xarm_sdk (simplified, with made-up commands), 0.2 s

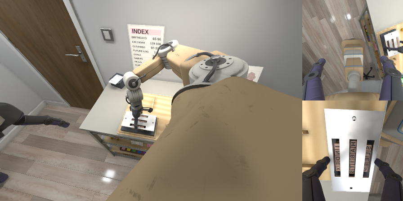R 298 -338 78, 0 0 -100, -34 94 0, 105, tips 0 -62 147, 0 60 147. L 347 -2 409, 0 0 -100, 0 -100 0, 126, tips 0 75 146, 0 -74 147. Base. Head -60 50. Camera 54 -70 696, 32 -56 -77, -87 -50 0
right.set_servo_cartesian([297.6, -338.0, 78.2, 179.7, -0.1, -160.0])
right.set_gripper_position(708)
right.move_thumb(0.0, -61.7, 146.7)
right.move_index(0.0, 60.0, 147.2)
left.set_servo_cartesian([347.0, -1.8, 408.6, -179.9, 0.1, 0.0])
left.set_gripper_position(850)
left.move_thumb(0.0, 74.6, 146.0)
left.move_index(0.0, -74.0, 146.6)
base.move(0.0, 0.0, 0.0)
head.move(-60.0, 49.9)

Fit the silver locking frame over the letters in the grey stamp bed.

right.set_servo_cartesian([297.7, -337.4, 76.5, 180.2, -0.5, -160.5])
right.set_gripper_position(607)
right.move_thumb(0.0, -36.2, 147.6)
right.move_index(0.0, 22.3, 146.1)
left.set_servo_cartesian([347.0, -1.7, 408.6, -179.9, 0.1, 0.0])
base.move(-0.1, 0.0, 0.0)
head.move(-59.9, 49.9)
